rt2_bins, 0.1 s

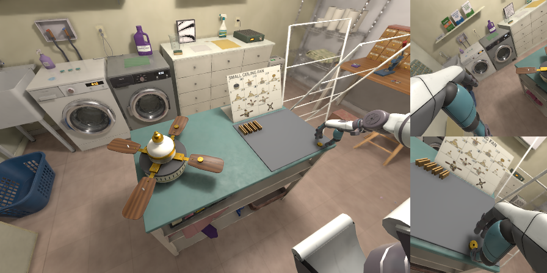R 396 -873 59, 1 -1 -100, 99 -17 1, 36, tips 21 30 153, 33 86 155, 9 86 155. L 454 477 558, 0 0 -100, -100 0 0, 119, tips 21 14 152, 30 -130 154, 6 -130 154. Base. Head -25 46. Camera 148 -34 688, 63 -29 -72, -42 -91 0

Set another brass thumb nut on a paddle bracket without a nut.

0 128 128 126 128 128 128 178 128 128 128 128 128 128 128 128 128 128 128 128 128 128 128 0 128 128 128 128 128 128 128 128 128 128 128 128 128 128
